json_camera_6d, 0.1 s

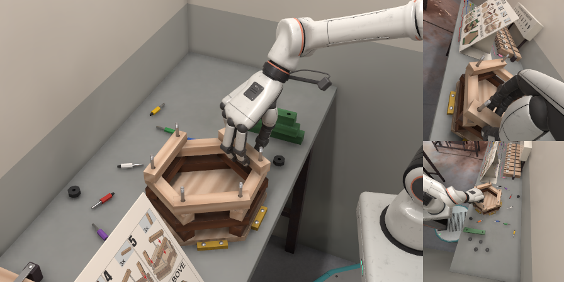R 92 29 1258, -1 76 65, -80 39 -46, 23, tips 22 43 176, 33 88 177, 8 88 177, -14 61 80, -31 59 72. Base. Camera 969, 0 -76 -65
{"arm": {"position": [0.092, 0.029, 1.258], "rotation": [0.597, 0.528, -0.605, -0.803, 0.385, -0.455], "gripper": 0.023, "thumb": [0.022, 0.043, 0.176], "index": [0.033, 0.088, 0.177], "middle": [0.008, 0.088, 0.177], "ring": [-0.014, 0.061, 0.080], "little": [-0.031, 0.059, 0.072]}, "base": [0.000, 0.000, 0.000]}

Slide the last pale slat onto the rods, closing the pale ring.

{"arm": {"position": [0.092, 0.030, 1.259], "rotation": [0.596, 0.529, -0.604, -0.803, 0.385, -0.456], "gripper": 0.009, "thumb": [0.022, 0.052, 0.174], "index": [0.032, 0.083, 0.176], "middle": [0.008, 0.083, 0.175], "ring": [-0.015, 0.062, 0.079], "little": [-0.030, 0.059, 0.073]}, "base": [0.000, 0.000, 0.000]}
